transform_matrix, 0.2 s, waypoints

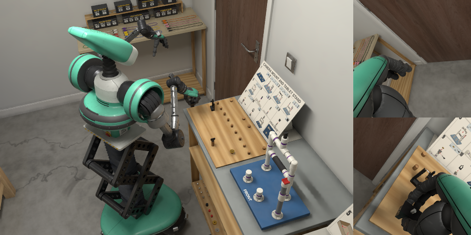R 456 -130 79, 1 0 -100, 86 -52 1, 15, tips 16 33 123, 22 63 125, 6 62 124, -10 40 61, -21 40 55. L 534 157 307, 0 0 -100, -100 0 0, 96, tips 15 12 123, 21 -106 124, 4 -106 125, -13 -107 122, -28 -104 102. Base. Camera -707 -1075 1298, 55 51 -66, 63 -77 -7
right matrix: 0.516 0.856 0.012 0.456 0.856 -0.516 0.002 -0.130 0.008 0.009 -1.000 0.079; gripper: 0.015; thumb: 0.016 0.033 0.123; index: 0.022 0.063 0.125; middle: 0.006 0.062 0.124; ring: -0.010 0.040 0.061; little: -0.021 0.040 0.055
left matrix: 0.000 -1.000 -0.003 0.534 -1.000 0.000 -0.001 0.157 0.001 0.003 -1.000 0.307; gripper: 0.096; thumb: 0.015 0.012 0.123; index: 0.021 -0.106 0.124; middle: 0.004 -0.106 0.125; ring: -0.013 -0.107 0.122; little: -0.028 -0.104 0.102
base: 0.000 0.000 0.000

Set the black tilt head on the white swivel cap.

right matrix: 0.529 0.849 0.008 0.430 0.849 -0.529 0.003 -0.216 0.007 0.005 -1.000 0.131; gripper: 0.001; thumb: 0.019 0.064 0.108; index: 0.021 0.046 0.118; middle: 0.005 0.046 0.116; ring: -0.010 0.041 0.057; little: -0.021 0.041 0.052
left matrix: 0.001 -1.000 0.000 0.533 -1.000 -0.001 0.000 0.157 0.000 0.000 -1.000 0.307
